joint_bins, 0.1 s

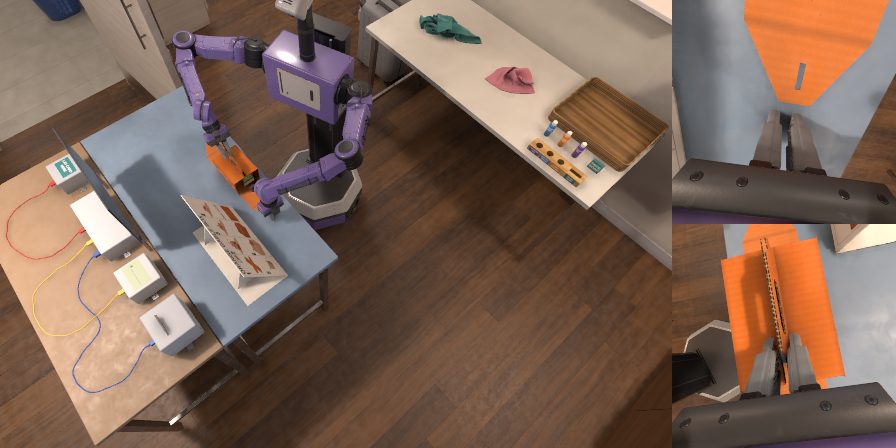R joints 105 70 71 123 84 64 -37, 459 -168 110, 19 46 -87, 93 -37 0, 15. L joints 94 25 70 76 72 87 -87, 575 119 12, 0 0 -100, -93 37 0, 12. Torso joints 691. Base. Camera 1169 717 1574, -39 -20 -90, -48 88 1

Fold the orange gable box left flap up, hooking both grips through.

128 128 128 127 130 129 127 0 129 129 128 130 128 128 129 33 128 128 128 128
